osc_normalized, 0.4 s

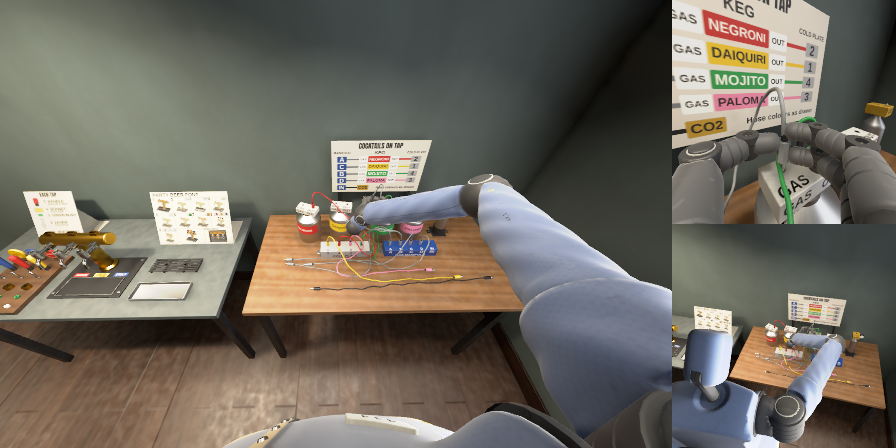R 1036 -309 257, 78 -62 -6, -62 -78 0, 5, tips 0 -16 158, 15 10 160, -15 15 160. Base. Camera 141 -12 971, 71 -5 -70, -8 -100 0

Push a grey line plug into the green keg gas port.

[0.006, 0.002, 0.053, 0.000, 0.000, 0.000, 1.00, 0.000, 0.000, 0.000, 0.000, -0.006, 0.000, 0.000, 0.000, 0.000, 0.000, 0.000, 0.000]
